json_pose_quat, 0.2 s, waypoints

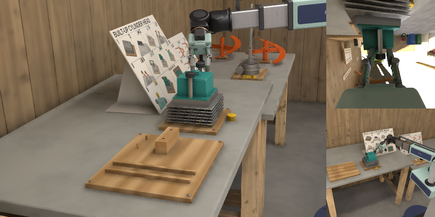R 568 388 144, -24 86 -44, -96 -27 0, 31. Base. Camera 208 1633 446, 34 -88 -32, -94 -35 -4
{"arm": {"position": [0.568, 0.388, 0.144], "rotation": [0.319, -0.677, 0.513, 0.420], "gripper": 0.031}, "base": [0.000, 0.000, 0.000]}

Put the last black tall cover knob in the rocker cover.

{"arm": {"rotation": [0.319, -0.674, 0.513, 0.426], "gripper": 0.033}}
